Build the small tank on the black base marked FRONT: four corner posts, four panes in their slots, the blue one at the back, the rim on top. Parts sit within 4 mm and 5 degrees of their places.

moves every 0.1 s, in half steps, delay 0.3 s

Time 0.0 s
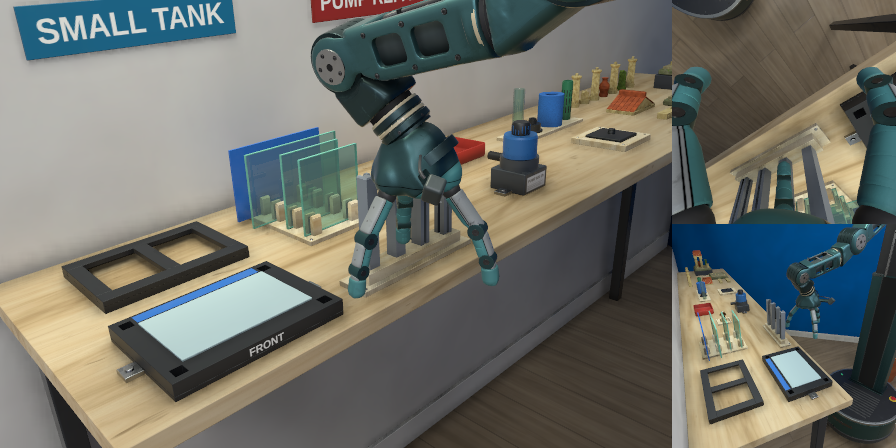C523 R519580407500600500410500543148t500416653i573542653m427542653e550499374

hold
R503500499497498501500t500506500i495497500m505497500
R503502497495494502500t500512500i490494500m510494500
R509504495488488504500t500511500i490494500m510494500
R515504491481480505500t500509500i491495500m509495500
R519502486475470507500t500506500i491495500m509495500
R522502483470464509500t500505500i491495500m509495500
R522500483469460511500t500505500i491495500m509495500
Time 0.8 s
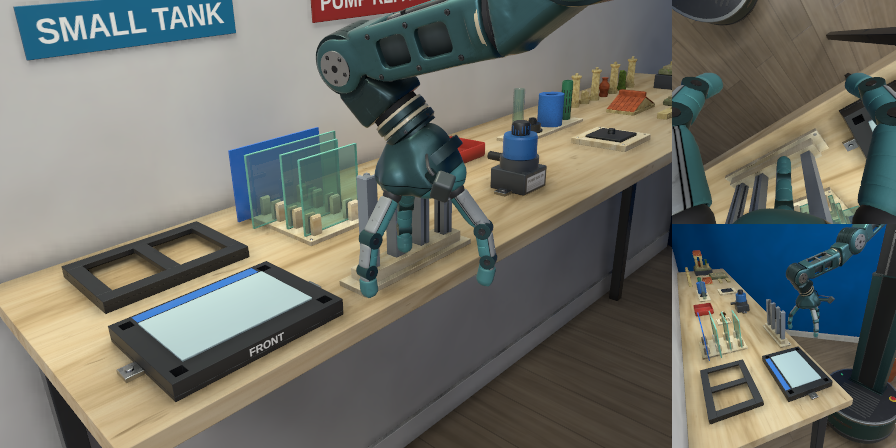C523 R521581405498600491406501535126t500429653i562536653m438536653e551498375

R520498482471458512500t500507500i491495500m509495500
R518498483475456513500t500508500i491495500m509495500
R515496485478454512500t500508500i490494500m510494500
R512494488485452511500t500508500i490494500m510494500
R506494490489450511500t500508500i490494500m510494500
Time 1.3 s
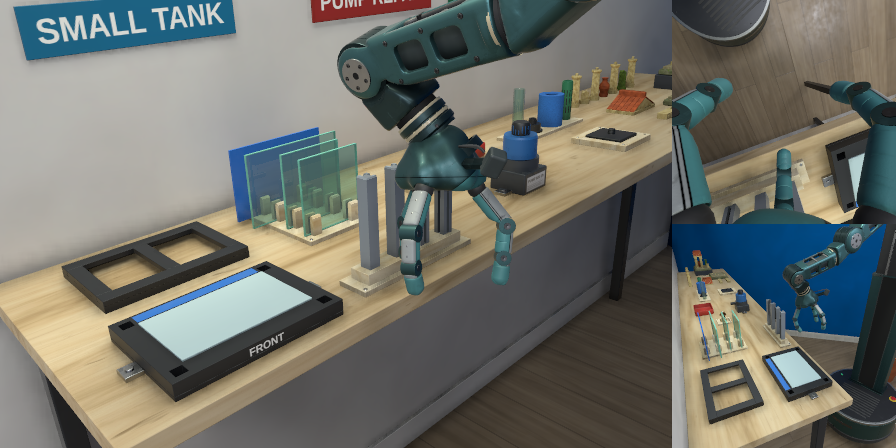C523 R526581400496594465400495499098t500439653i548528653m452528653e553499377

R505494489494448510500t500508500i490494500m510494500
R502490490498448510500t500508500i489494500m511494500
R503490488502448510500t500511500i489494500m511494500
R503486486507448509500t500512500i489494500m511494500
R505484483511450511500t500513500i495497500m505497500
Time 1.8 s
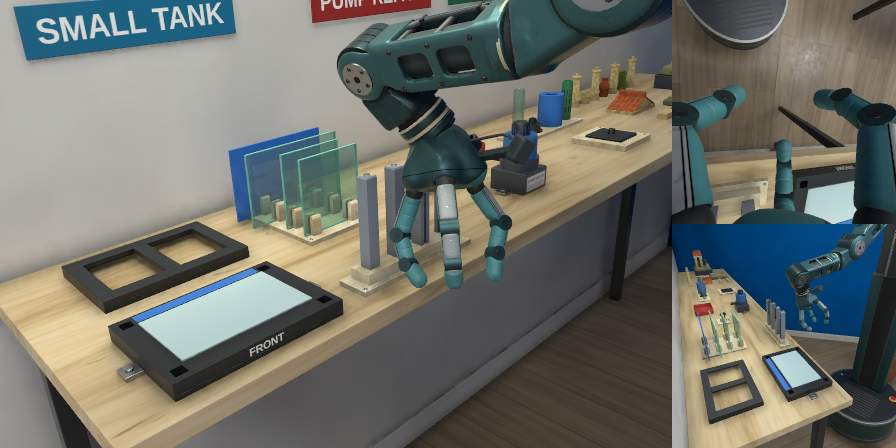C523 R528579397506590457411485456068t500451653i533519653m467519653e556507371

R506480481512450512500t500513499i496498499m504498499
R508476480512450514500t500504499i497498499m503498499
R509472478513452516500t500508497i486492495m514492495
R512472477511452515500t500503500i499500500m501500500
R513470475511450515500
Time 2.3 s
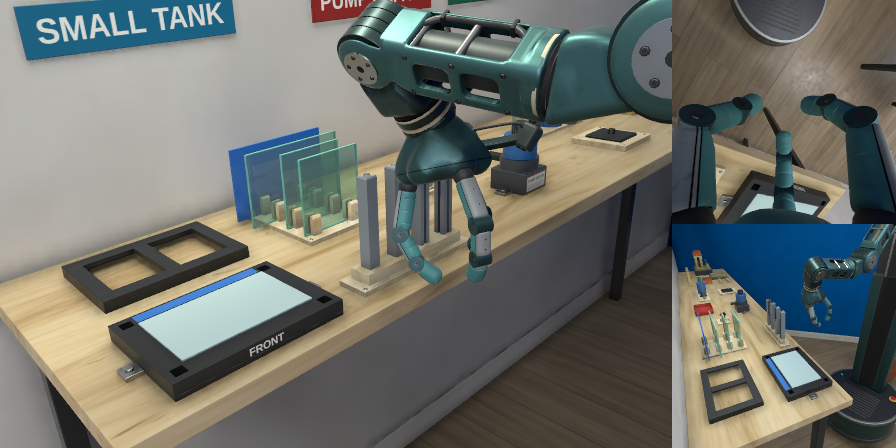C523 R530574393514594470442483420041t500469652i524514652m476514652e564520357

R511470474509450515500t500502501
R511470472507450514500t500506498i492496497m508496497
R513468473505450513500t500514494i480489490m520489490
R516468472506450511500t500500501i502501501m498501501
R516468472508450512500
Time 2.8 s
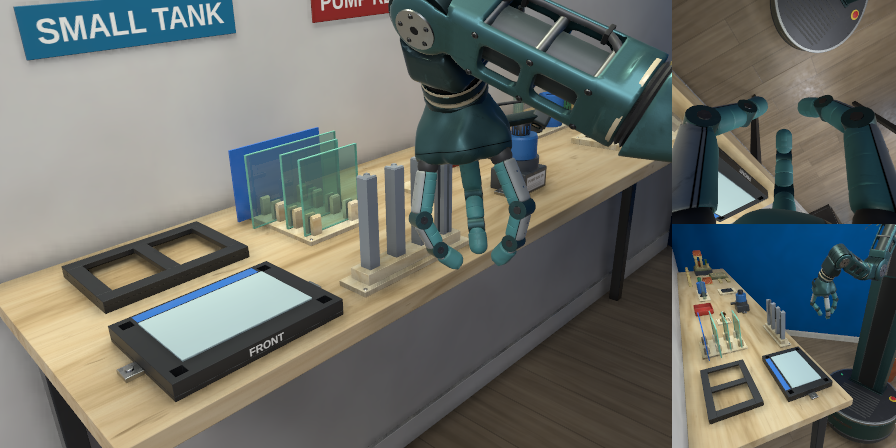C523 R533567387510598485486486402033t500474652i521512652m479512652e577529345

R517468470510450513500
R516470472508454512500
R515472474509460510500
R510480480508470508500
R507486488504480506500
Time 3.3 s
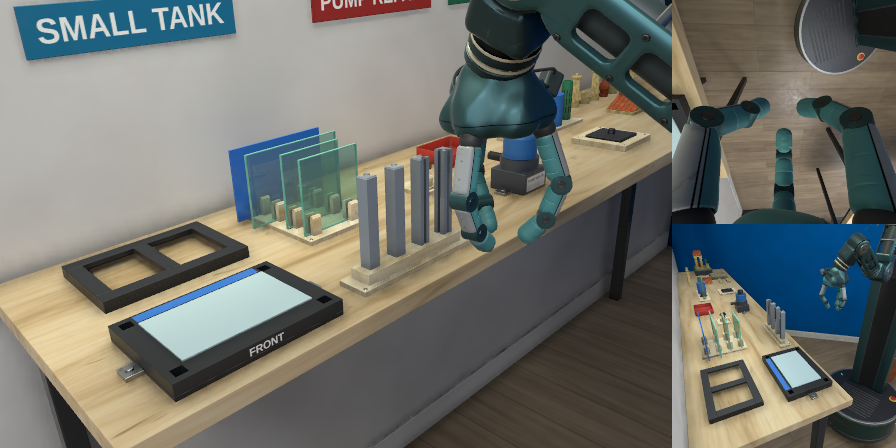C523 R537558380504600496531495405034t500474653i522513652m478513652e589533336

R503494493501490503500
hold
hold
hold
R500494500
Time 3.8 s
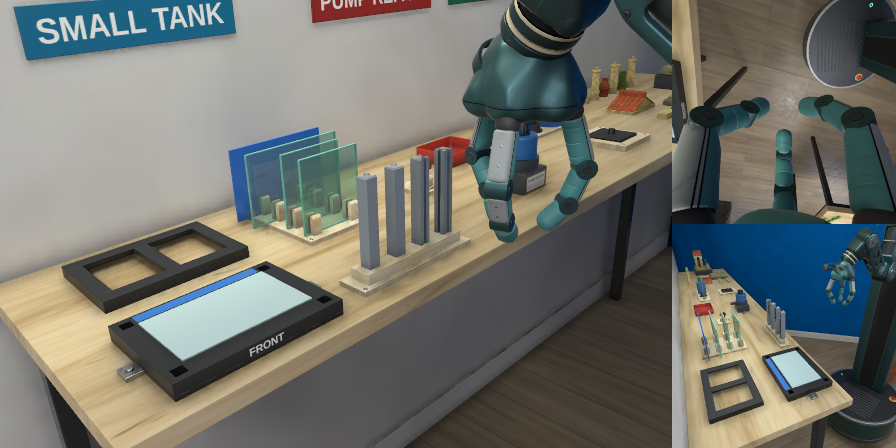C523 R539555377500600500546500411035t500474653i522513653m478513653e594534333

R500484500e500484500
R500476500e500476500
R500482500e503478499
hold
hold
hold
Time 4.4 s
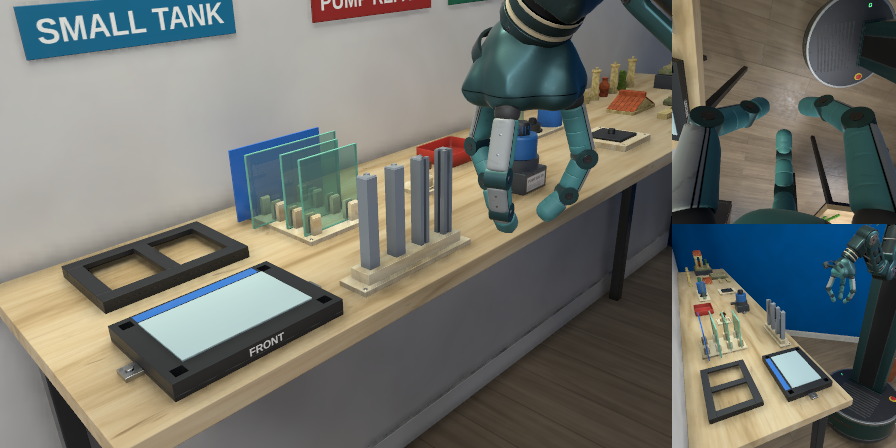C523 R539551377500600500546500411035t500474653i522513653m478513653e593531333

hold
hold
B506500496
B518500489
B532499479
B544499471
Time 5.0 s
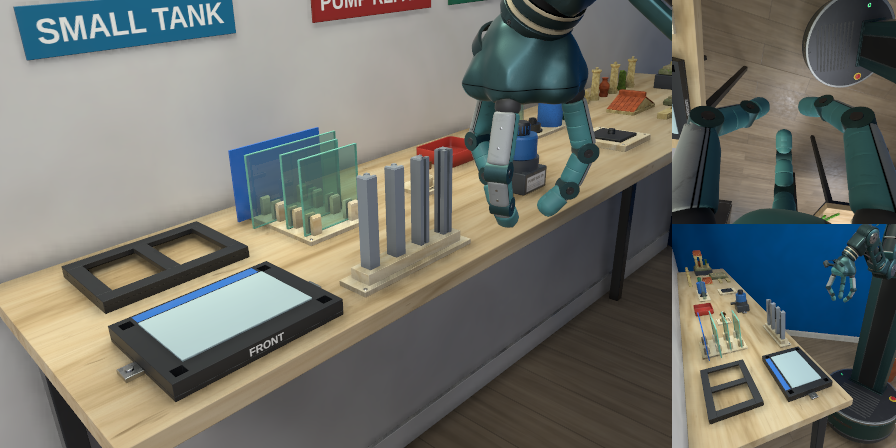C523 R539551377500600500546500411035t500474653i522513653m478513653e593530333

B554498465
R493504506 B561498462
B565498459
B565498459
B561498460
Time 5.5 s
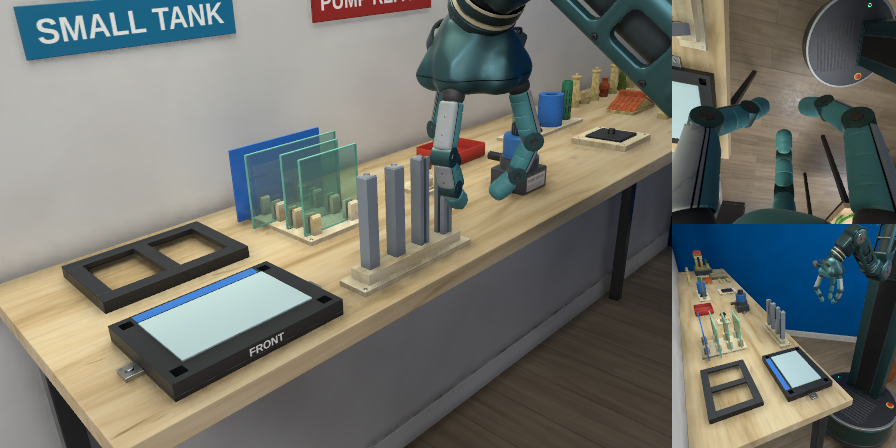C523 R526551394500600500537500407035t500474653i522513653m478513653e574530347

B555498463
B547498470
B536499478
B522499488
B508500495
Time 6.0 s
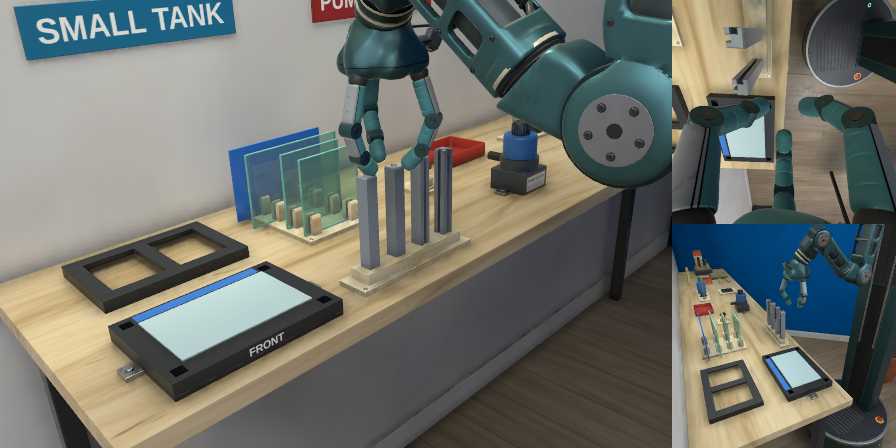C523 R510551422500600500524500403035t500474653i522513653m478513653e551530368

hold
hold
hold
hold
R494502504
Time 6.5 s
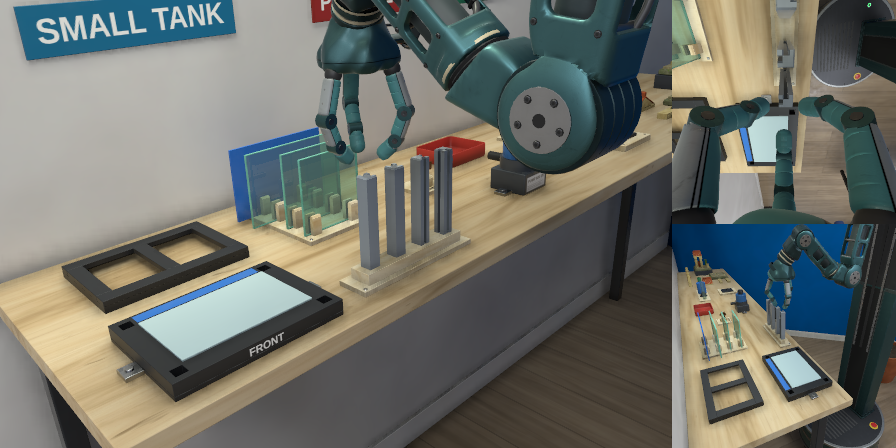C523 R507551429500600500521500402035t500474653i522513653m478513653e548530372

hold
hold
hold
hold
R500504500
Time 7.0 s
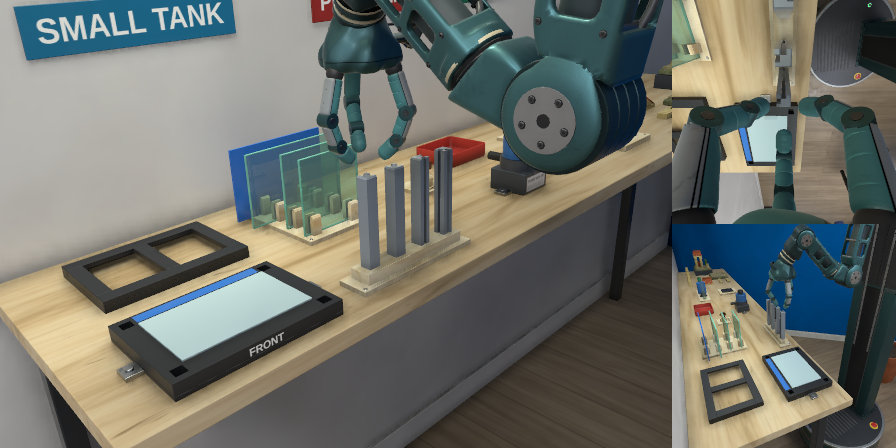C523 R506551429500600500521500402035t500474653i522513653m478513653e548530372

R500520504
R502538505
R504554502501498498500
R504566500
R502572501
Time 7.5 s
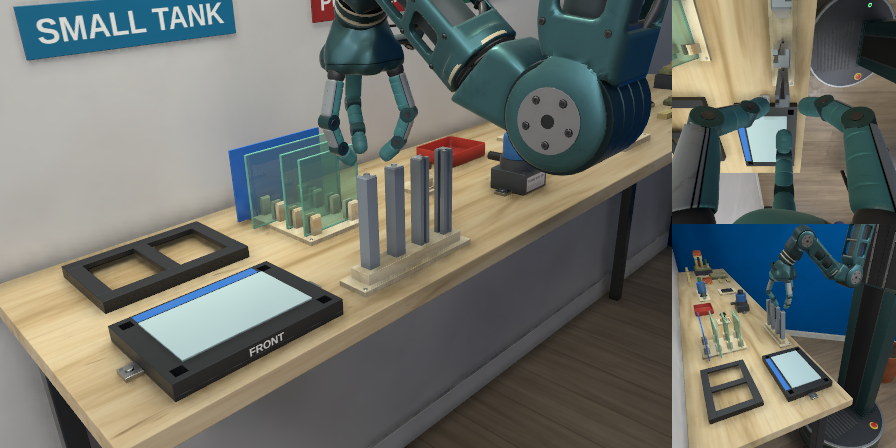C523 R507554430500600500521500402035t500474653i522513653m478513653e549531371

R500572500t500503500i497499500m503499500
R500562500t500504499i495497498m505497498
R500548500t500502500i498499500m502499500
R500526500t500504499i495497498m505497498
Rt500500501i501500501m499500501
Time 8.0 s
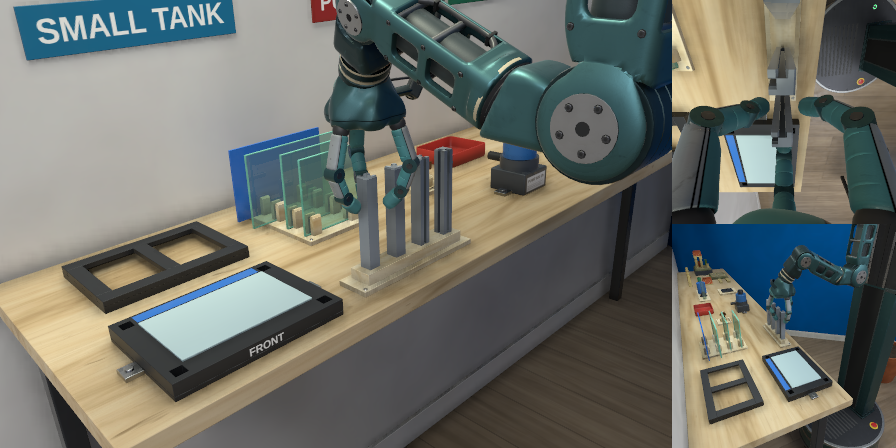C523 R507571430501600500522500402033t500476653i521512653m479512653e554531366

R500500500
Rt500502500i500500501m500500501
Rt500506499i496498500m504498500
Rt500506500
Rt500502500i498499500m502499500
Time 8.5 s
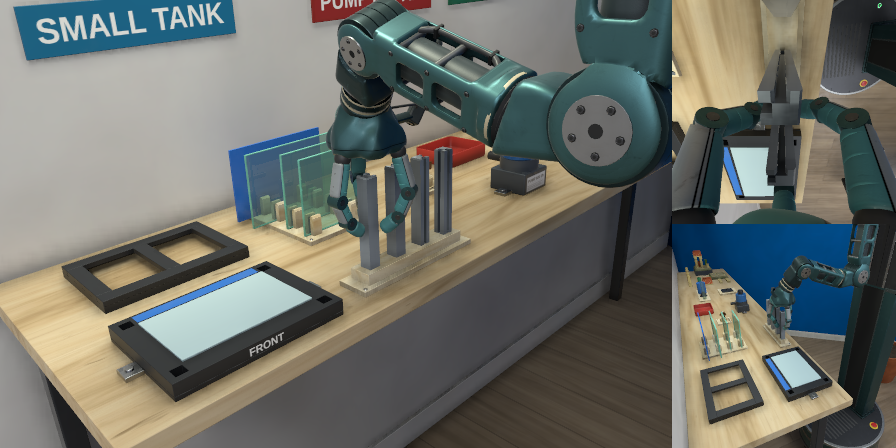C523 R507576430501600501522500402028t500478653i519511652m481511652e555531365

Rt500503499i495497498m504498498
Rt500507496i490494495m510494495
Rt500512494i485491491m515492492
hold
Rt500509496i488493494m510494495
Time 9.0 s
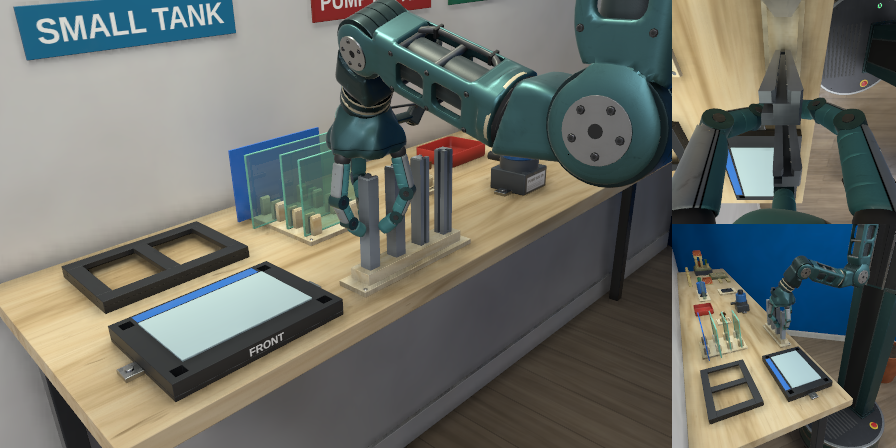C523 R507576430501600501521500402019t500483652i516509652m485509652e555531365

Rt500508496i489494494m508495495
hold
Rm508495496
hold
R500498500
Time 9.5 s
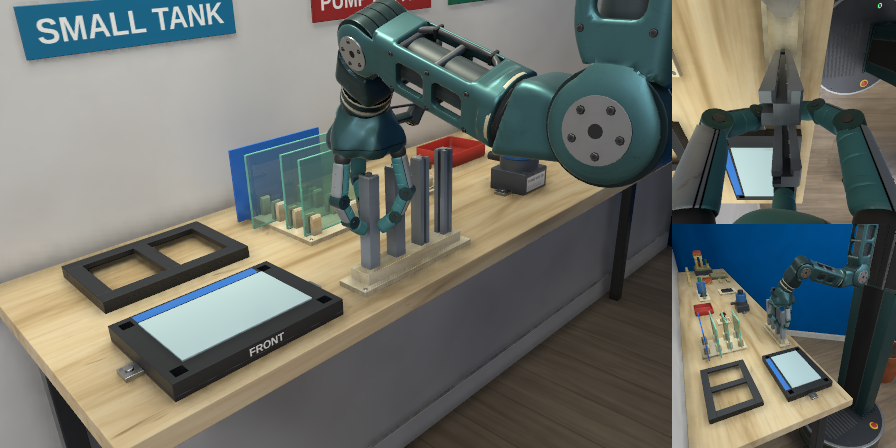C523 R507576430501600501521500402017t500483652i515509652m486508651e555531365

R500484500
R498468499
R489454489
R478452476
R454466455i490493494
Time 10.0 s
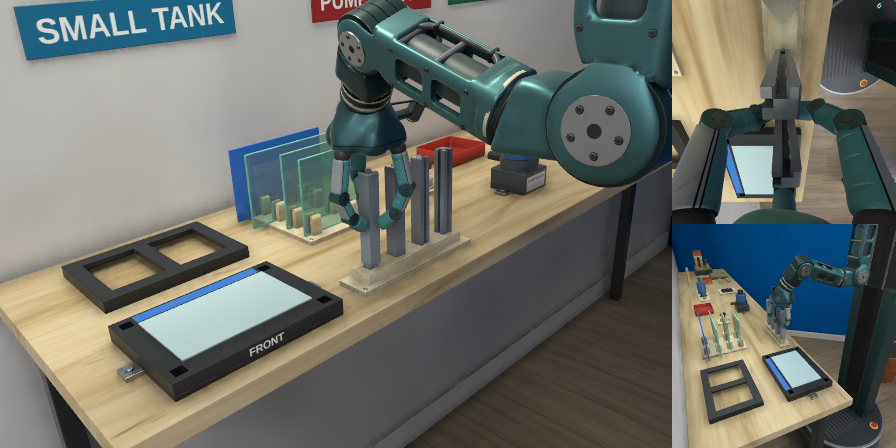C523 R507573430501600501521501402017t500483652i515509652m486508651e554531365

R435484437i490493495
R425496426i490493495m508495496
R424504423497502501500i490493495
R424508423i490492494
R425508424t500510495i488491493m510494494
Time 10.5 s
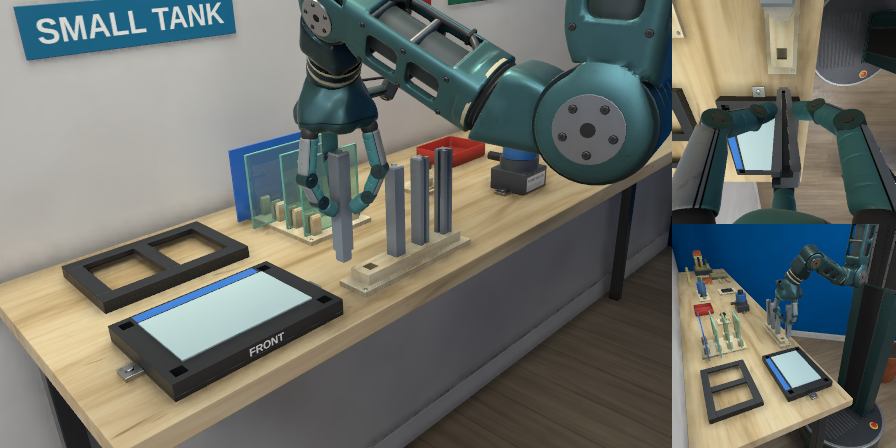C523 R494566417501600501522501402017t500483652i515509652m486508651e551531367

R425508424t500509496i489492494m509494495
R425508424t500510495i487491493m510493494
R425508424t500509496i489491494m508495496
R425508426t500510495i488490493m510494495
R429508430t500509496i489491494m508495496
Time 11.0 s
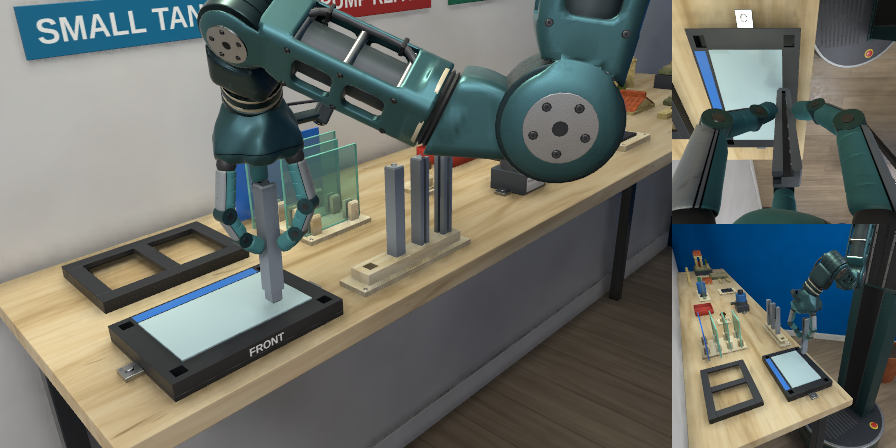C523 R475568397501600500521500402016t500484652i515509652m486508651e540530368

R436510435t500510495i488490493m510494495
R452510450t500512494i486489491m512493493
R469510470i485489491m512492493
R484506487499500502500t500510495i488490493m510494495
Rt500508496i491491494m507495496
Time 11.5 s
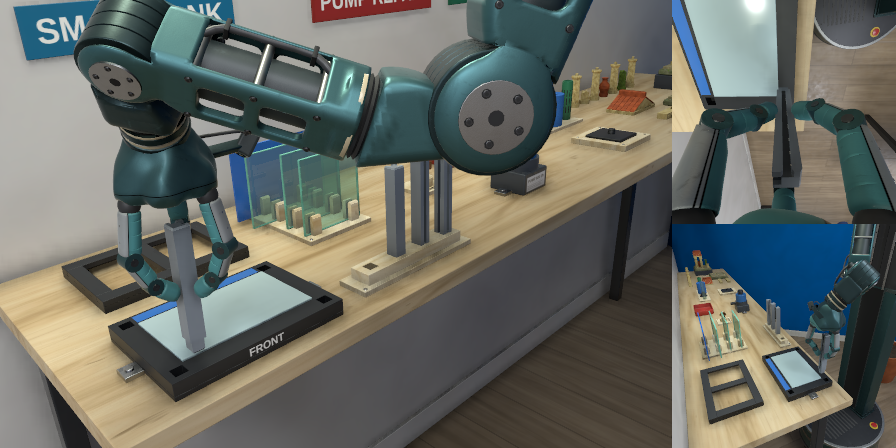C523 R458570379501600500521500402016t500484651i515509652m486508651e525526364

Ri491491494m507495496
R502500501i491491494m507495496
Ri491491494m507495496
Ri491491494m507495496
R500502500i491491494m507495496
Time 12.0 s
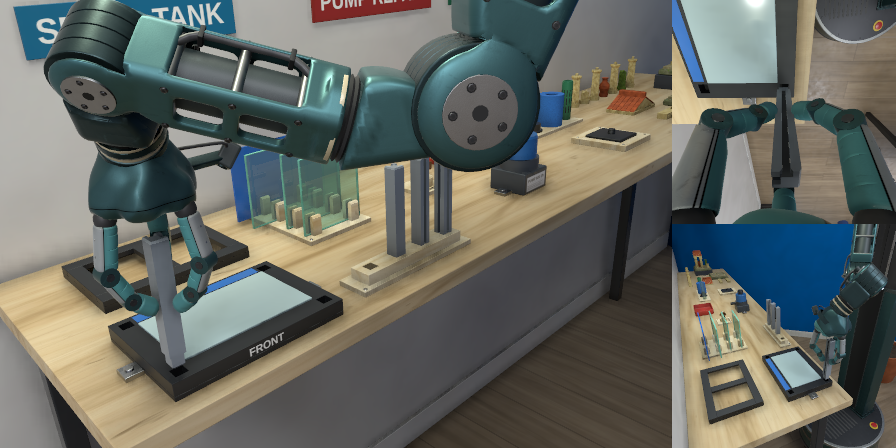C523 R456571378500600500521500402017t500483651i515509651m486508651e524525363

R500506500499500497500i491491495m507495497
R500508500500498496500i491491495m507495497
R500508500i491491495m507495497
R500508500500500500500i491491494m507495496
R500508500i491491494m507495496
R500510500i491490494m507495496
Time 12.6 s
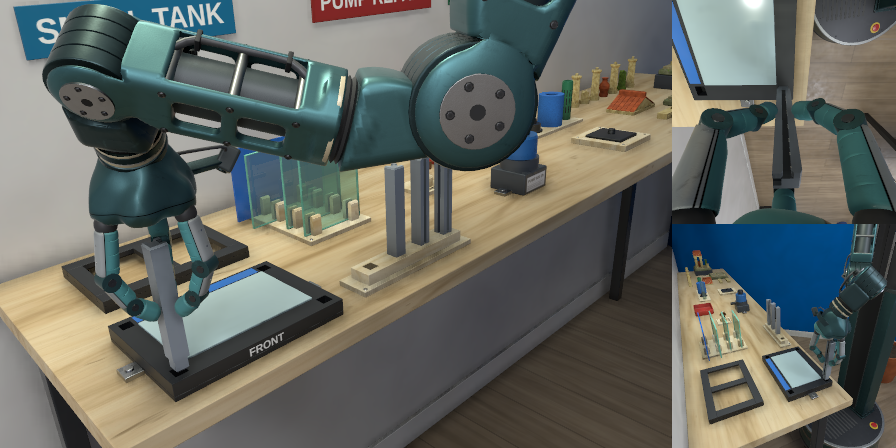C523 R456573378502600500521499402017t500483651i515509652m486508652e523525363

R500518500t501510495i489490493m508494495
R503522499t501511495i488488493m510493495
R503522499t501512494i486487491m510493494
R502520501t501512494i486487491m508494496
R502516501t501512494i486487491m505496497
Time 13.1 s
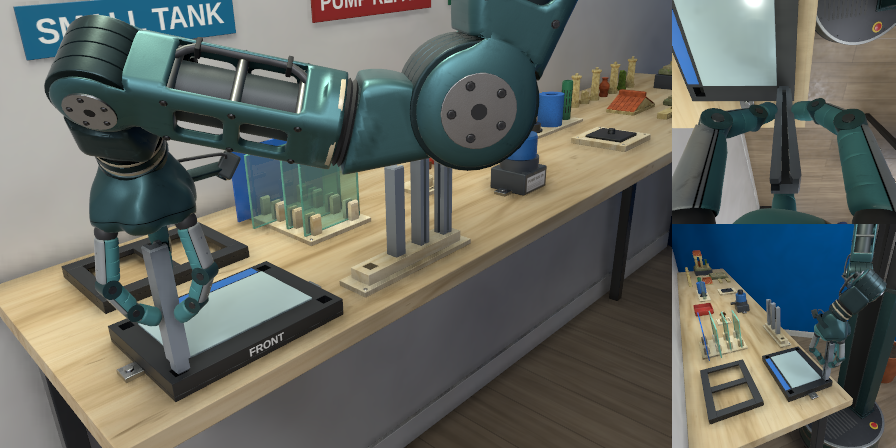C523 R455575378501600500521500402014t500484651i515509651m489506650e523525363

Ri487487492m504497499
Rt501512495i487487492
Rt501512494i487486491m504497498
R502508501i487486492m504497498
R500502500i487486492m504497498
R500498500500500500500t501512494i487486491m503497498
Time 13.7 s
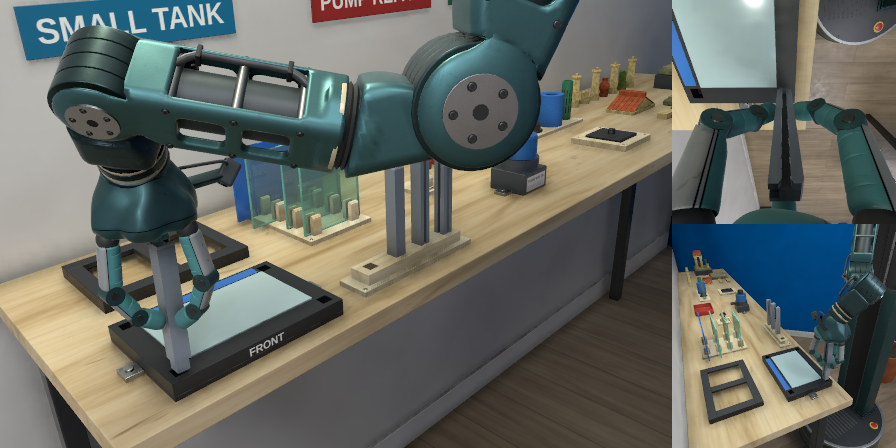C523 R455576378501600500521500402013t500484651i515509651m491505649e524525363

R497492501t501512494i487485491m503497498
R497492501t501511495i489487492m500499499
Rt501511495i488486492m500499500
R502498501t501511495i488486492m500499500
Rt501512494i488486491m501499500
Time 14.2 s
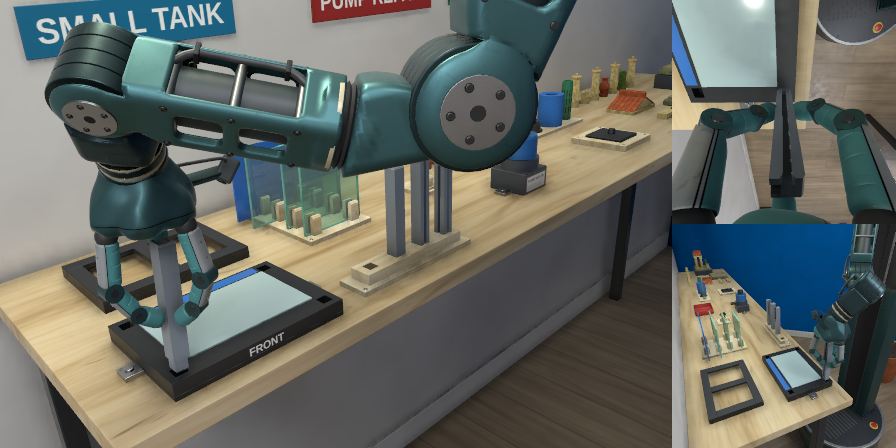C523 R455575378501600500521500402013t500484651i515509651m490506650e523525363

Rt501513494i488485491m501498499
R499500497500502500500t501513494i487485491m502498499
R499500493503502499500t501513494i487485491m502498499
R497502492503502497500t501512494i488485491m502498499
R497504497t501512494i487484491m502498499
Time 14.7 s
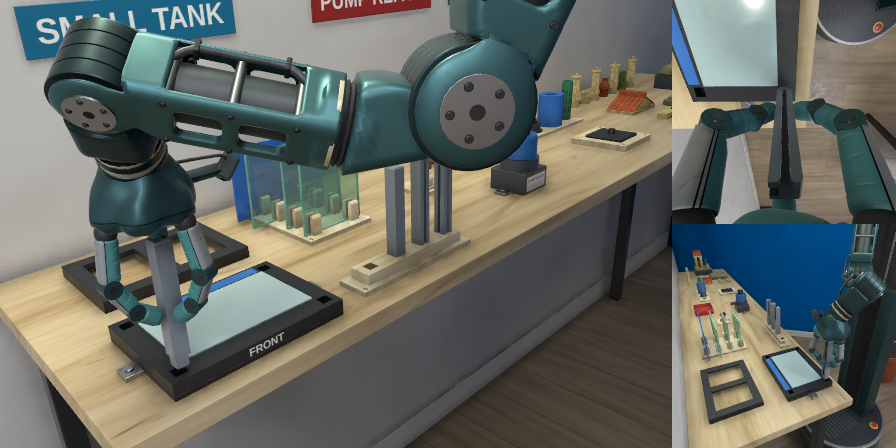C523 R455574378501600500521500402014t500484651i515509651m490506650e523525363

R500506500t501513493i487484490m502498499
R502508501t501513493i487484490m502498499
R502512501t501513493i487484490m502498499
R500516500t501513494i488484491m502498499
R500516500t501512494i487484491m501498499
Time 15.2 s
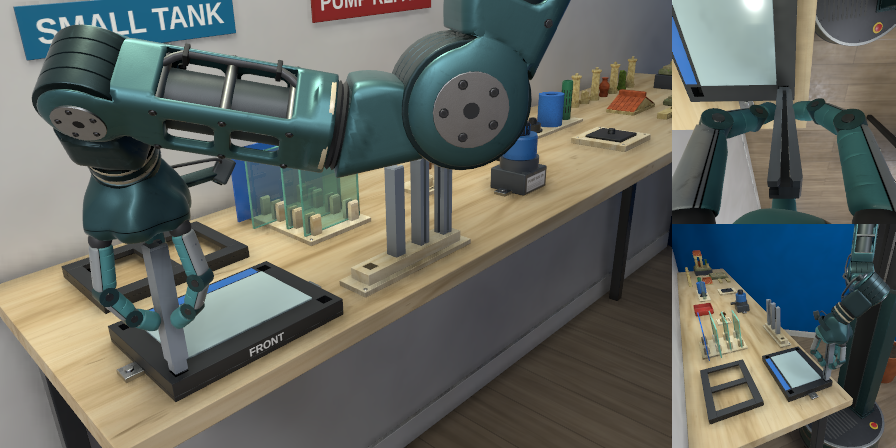C523 R455576377503600502520501402013t500484651i515509651m490506650e522525363

R500514500t501512494i487484491m501498499
R500510500t501513493i487484490m501498499
Rt501513493i487484490
Rt501513493i487484490
Rt501512493i487484490
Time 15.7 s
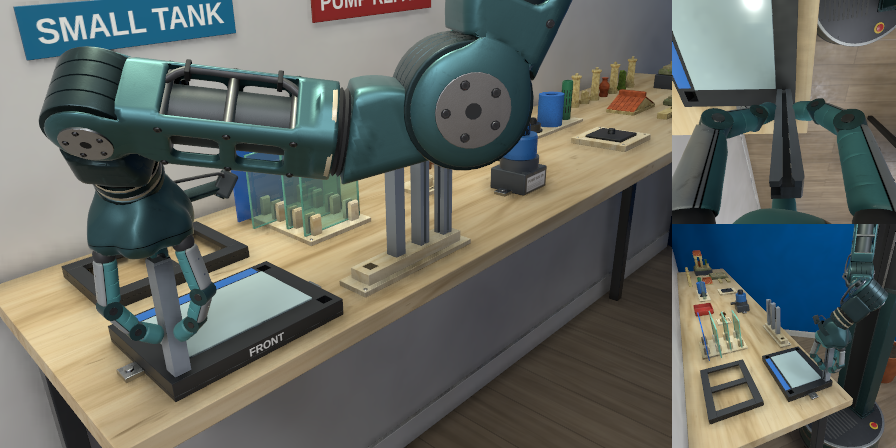C523 R455579377503600502520501402013t500484651i515509651m490506650e522525363

Rt501512493i487484490
R500502500t501506497i493492496m501499500
Rt500500501i500500501m500500501
Rt500499500i501501500m499501500
Rt500499500i501501500m498501500
Rt500499499i502501499m497501499
Rt500498500i502501500m497502500
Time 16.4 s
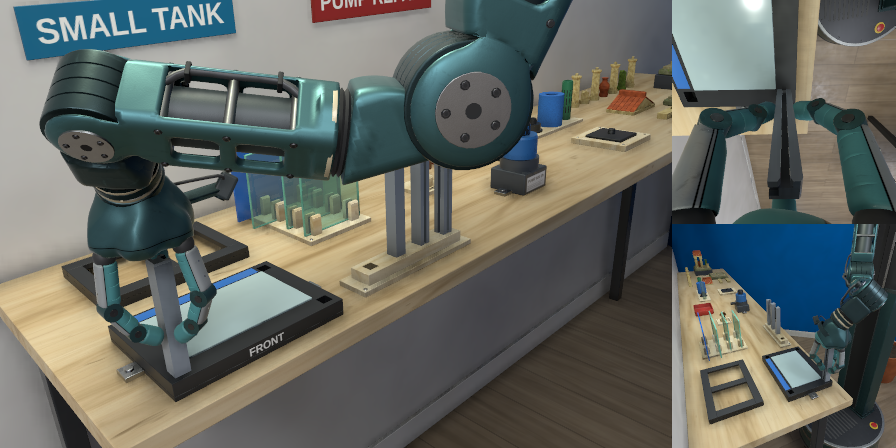C523 R455579377502600502520501402016t500482652i516509652m489506651e522525363

Rt500493500i506503500m492505501
Rt500492501i506503501m491505502
Rt500495501i504502501
Rt500498501m495503501
hold
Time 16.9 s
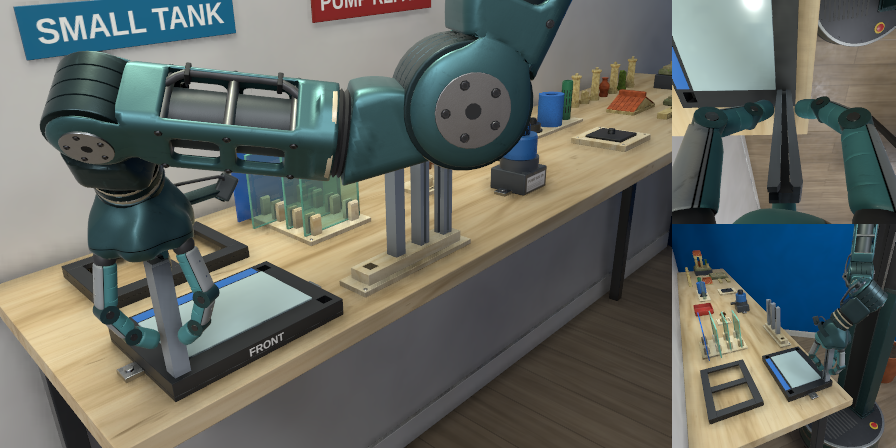C523 R455580377503600501520501402029t500476651i521512652m482510651e522525363

hold
R500488500
R500472500
R501448503
R504422506
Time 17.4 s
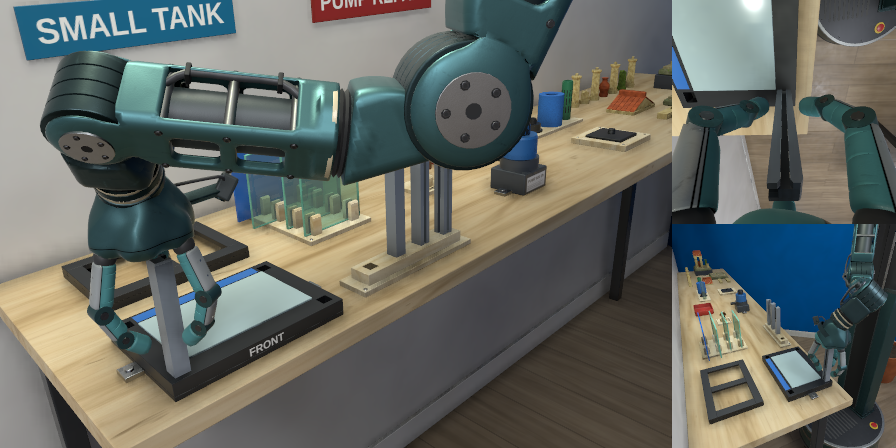C523 R455579377503600501520501402036t500474652i523513652m477513652e522525363

R506404511
R510398517500502500500
R518400529
R527408544502504501500
R536426560502506501500
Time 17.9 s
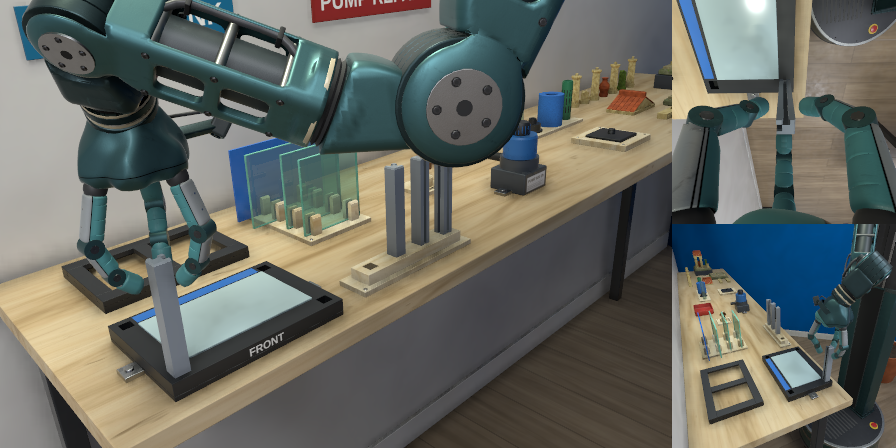C523 R456558379502600502519501402036t500474652i523513652m477513652e520524363

R546452577502506501500
R553480587500506500500
R556506590499506497500
R558520591499508497500
R558526589499508497500
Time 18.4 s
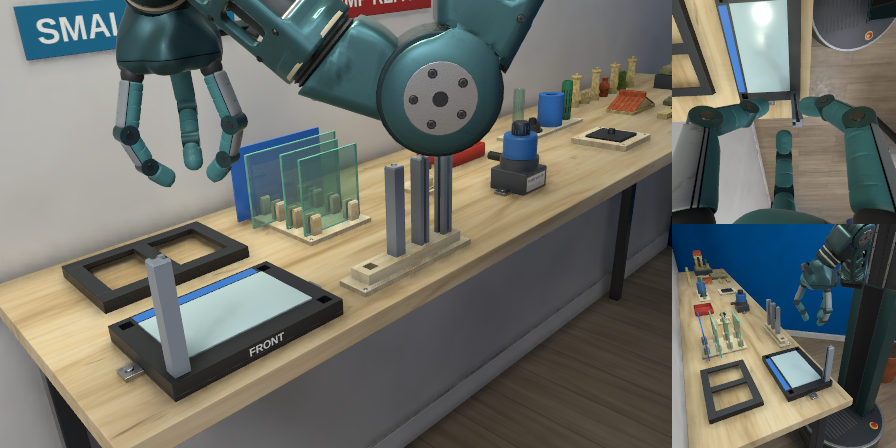C523 R466542396501600502515502401036t500474652i523513652m477513652e521524370

R563526584500510500500
R569524580500512500500
R574522578502512501500
R577520575502514501500
R581516570502516501500
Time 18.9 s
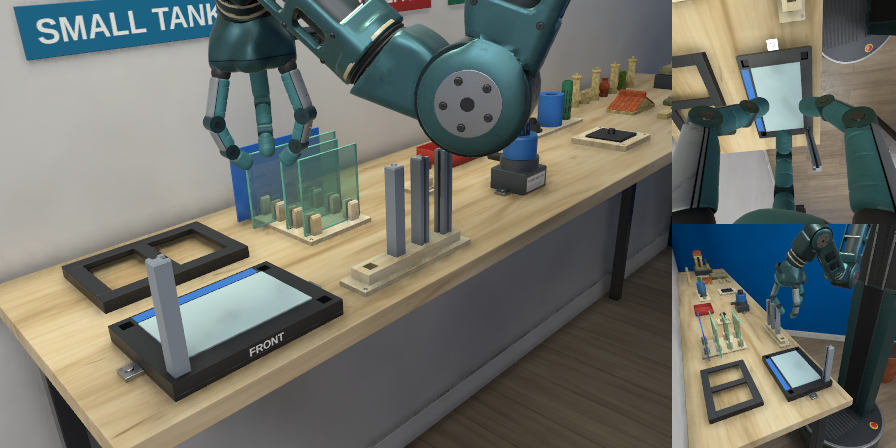C523 R482548418502600500506500400036t500474652i523513652m477513652e531527376

R585512567500516500500
R587510562500518500500
R591506557502520501500
R594504554502520501500
R595506552500520500500
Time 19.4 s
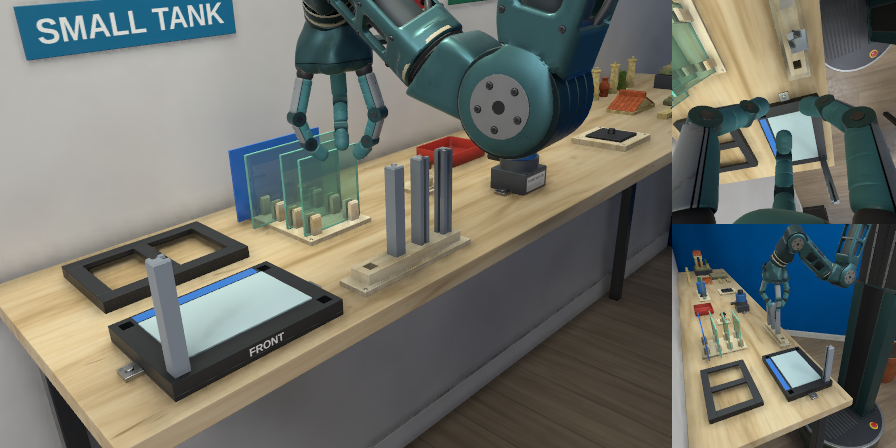C523 R504552437501600500492500400036t500474652i523513652m477513652e541529379

R592506551500520500500
R588508549501520498500
R574512541503516499500
R551514528503512499500
R529512514500506500500
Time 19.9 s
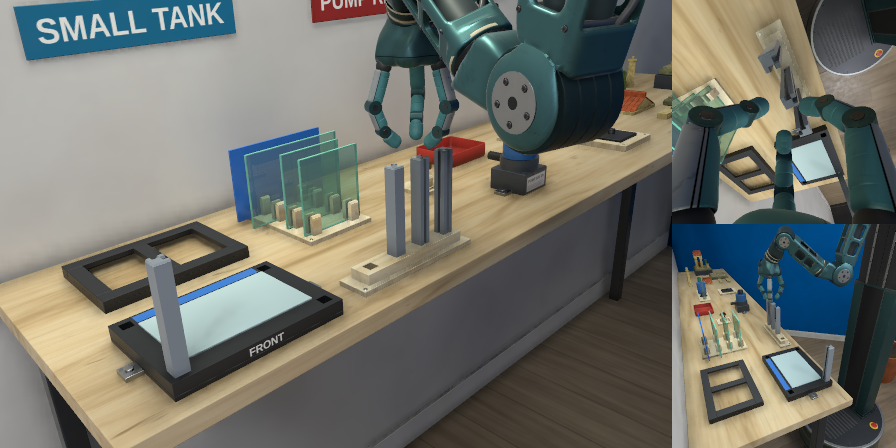C523 R528554451500600499474499403036t500474652i523513652m477513652e547529382

hold
hold
hold
hold
R497514503
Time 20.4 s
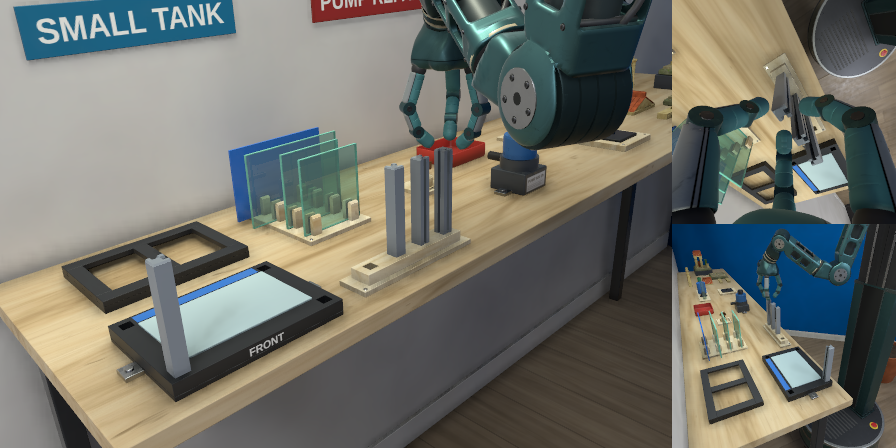C523 R535556455500600500469500405036t500474652i523513652m477513652e549529383

R495530502
R496546500
R497556501
R500562500
R500560500t500503500i498499500m502499500
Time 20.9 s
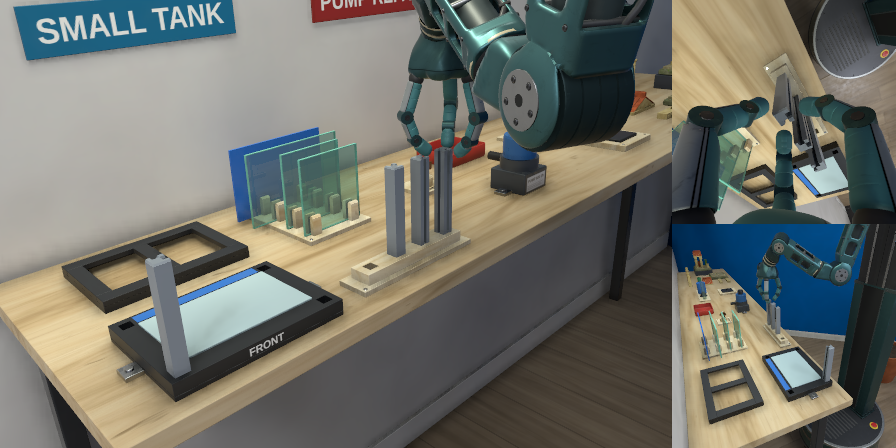C523 R534561455500600500469500405036t500474652i523513652m477513652e549529381

R500548500t500502499i497499499
R500536500t500506498i492495497m508496497
R500520500t500500501i499500500m499500500
Rt500504499i495497498m505497498
Rt500499501i502501502m498501502
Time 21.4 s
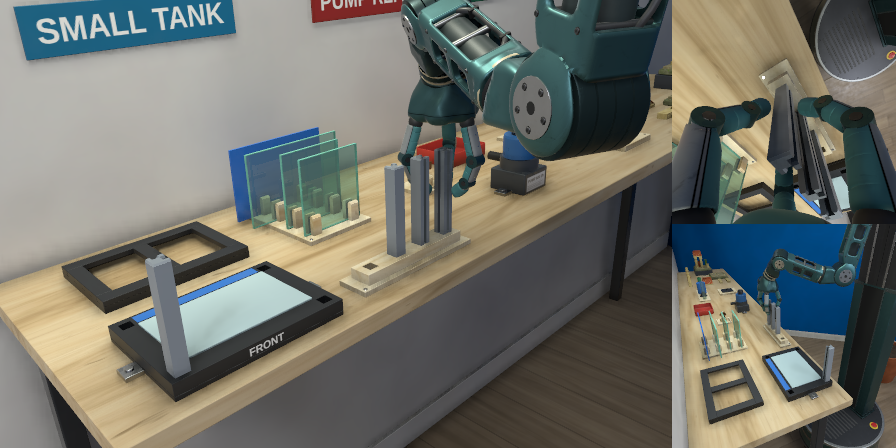C523 R534575455500600500469500405030t500477651i520511651m480512652e550530377

Rt500503499i497498499m503498499
Rt500500501i501501502m499501502
Rt500503501i497498501m502499501
Rt500503501m502499501
Rt500504500i496498500m504498500
Rt500503499i496498499m503498499
Rt500508496i490494495m510494495
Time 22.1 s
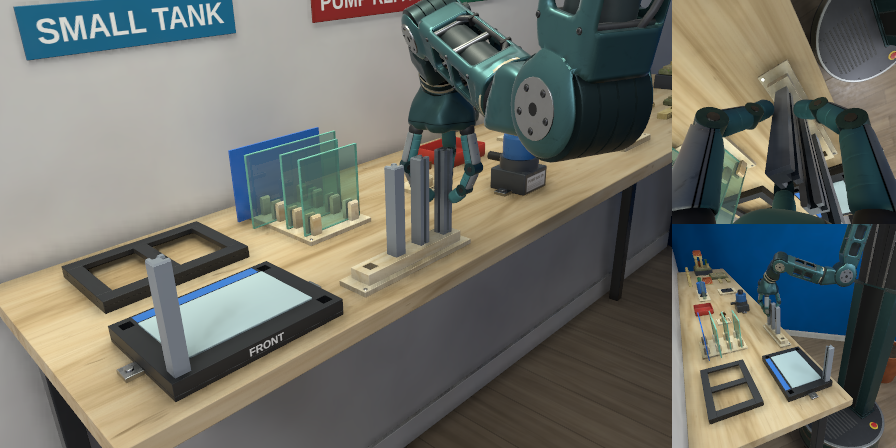C523 R534576455500600500469500405023t500480652i517510653m482510652e550530377

Rt500512494i485491491m516491491
Ri487492492m515491492
Rt500509496i491495495m511493494
hold
hold
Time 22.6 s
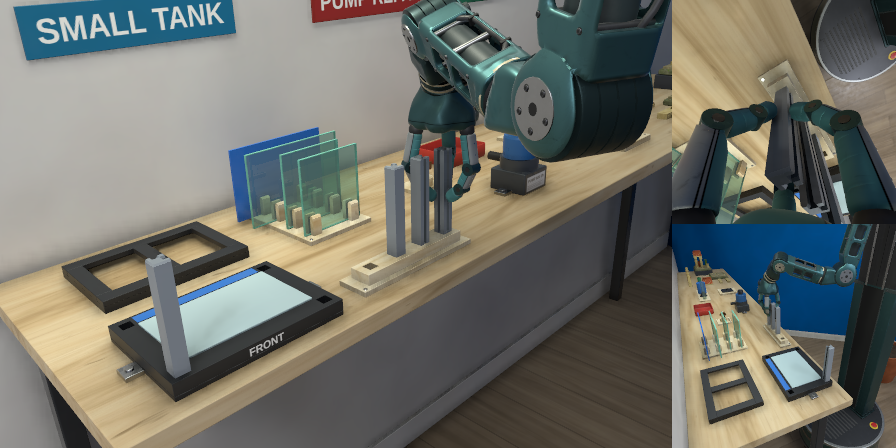C523 R534576455500600500469500405015t500483652i512507651m485509652e550530377

R500482500
R500462500
R493444501
R480436502
R448440505
R414454508
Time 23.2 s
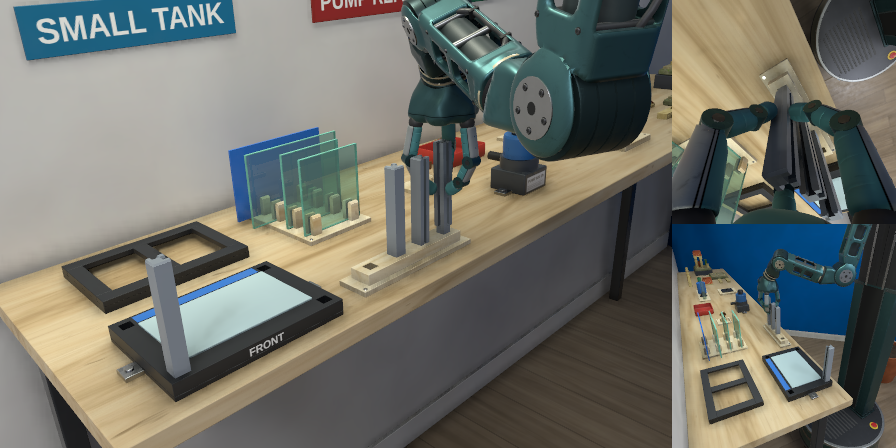C523 R534571455500600500469500405016t500483652i512507651m485509652e550530379

R395478508
R389498506
R389508497
R389510485m511492494
R395512467t500511495i489494494m513491492
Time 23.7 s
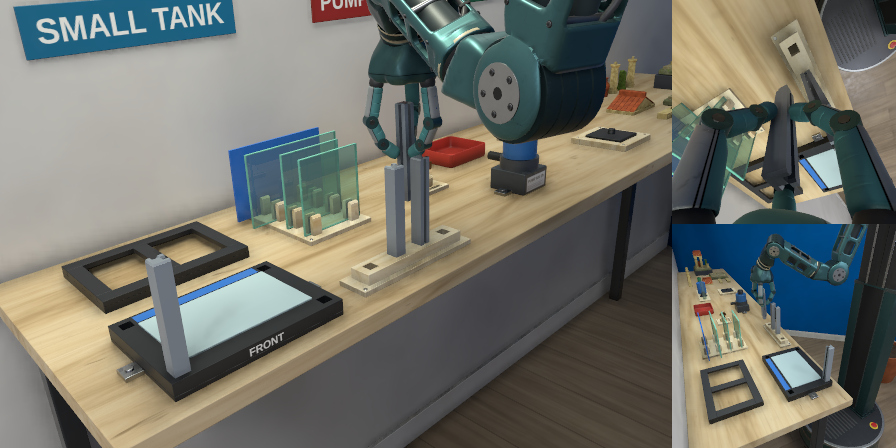C523 R516560457500600500469500405016t500483652i512507651m485509652e540527388

R400512454t500509496i492495496m510492494
R408512440m510492494
R413514432m510492494
R421520430m510492494
R431528437m510492494
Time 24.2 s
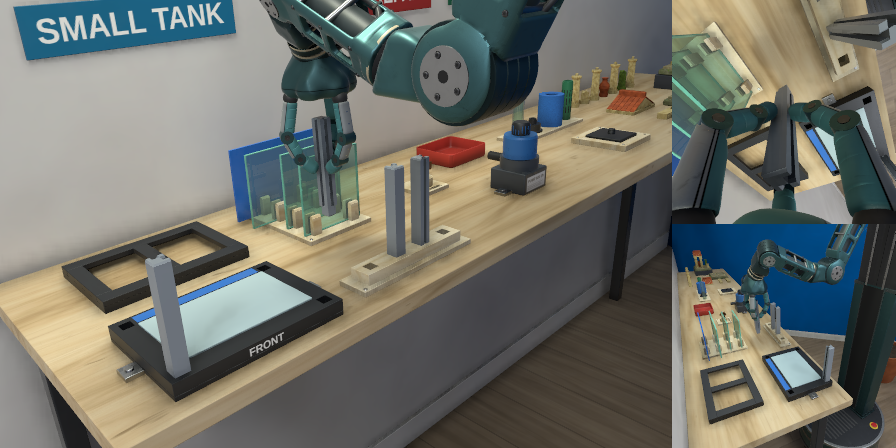C523 R488563449500600500469500405016t500483652i512507651m485509652e528523389

R455534458m510492494
R476532479i491494495m511491494
R492520492i492495495m510492494
Rm510492494
Ri492495496m510491494
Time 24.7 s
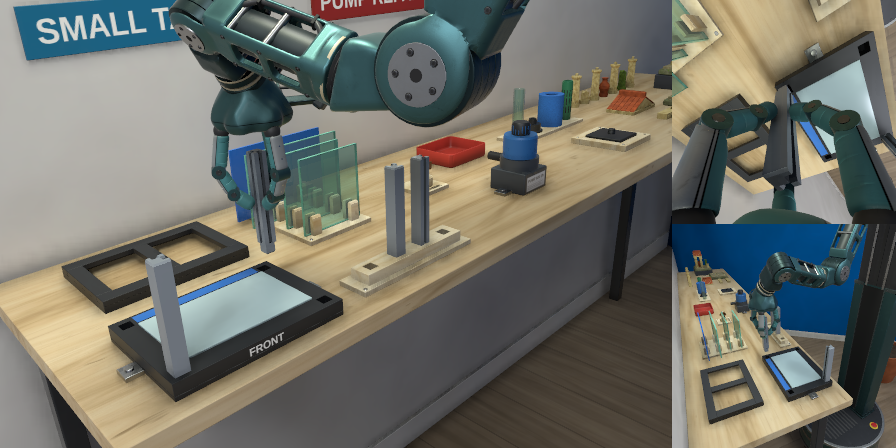C523 R471570435500600500469500405016t500483652i512507651m485509652e522522384

Rm510491494
Rm510491494
R501502498504500502500m510491494
R502506496507498505500m510491494
R502508496m510491494
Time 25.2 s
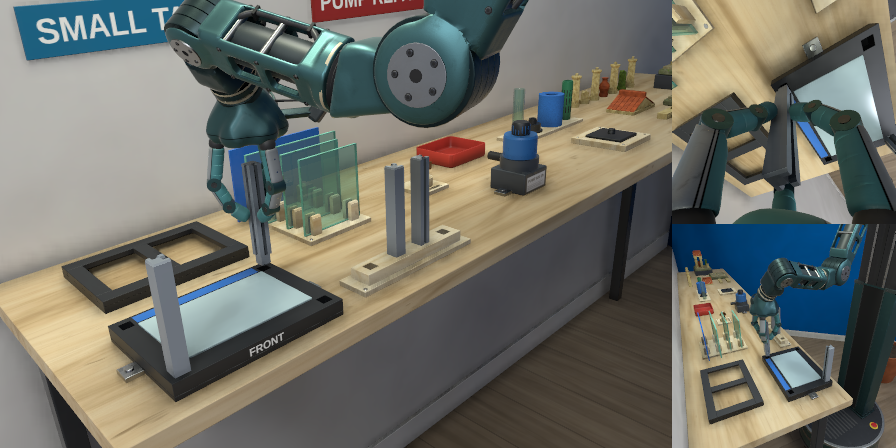C523 R471571434500600500469500405016t500483652i513507651m485509652e522522384

R501508498502500501500m510491494
R500506500m510491494
R497508501i492495496m510491494
R499514502m510491494
R500516500m510491494
